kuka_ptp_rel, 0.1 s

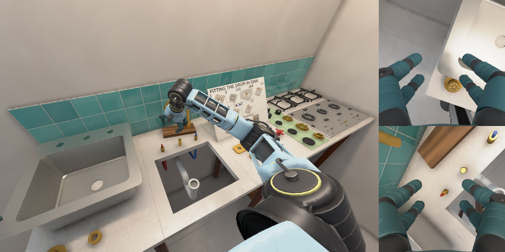R joints 49 51 -33 102 -128 96 6, 566 -322 1052, 42 -6 -91, -85 -40 -36, 56, tips 19 -36 131, 19 36 131, -19 36 131, -19 -36 131. L joints 72 59 -59 112 -110 96 -38, 516 266 1082, 34 5 -94, 11 -99 -1, 57, tips 19 37 131, 19 -36 131, -19 -36 131, -19 36 131. Torso joints 748. Base. Head -40 39. Camera 120 -54 1460, 60 -49 -63, -64 -77 0

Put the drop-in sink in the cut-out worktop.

R: PTP_REL {A1 2.86, A2 -2.15, A3 -1.88, A4 -0.41, A5 0.66, A6 1.42, A7 -4.56}
R: GRIP(56.6)
L: PTP_REL {A1 1.34, A2 -3.86, A3 -0.60, A4 -5.08, A5 0.03, A6 0.44, A7 -2.65}
L: GRIP(57.2)
